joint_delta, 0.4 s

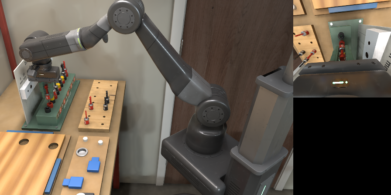R joints -48 52 55 0 73 85, 539 430 974, 0 0 -100, 60 80 0, 19. Torso joints 466. Camera -431 684 1615, 65 -51 -56, -59 -81 5

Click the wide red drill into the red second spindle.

R501503505500491498482
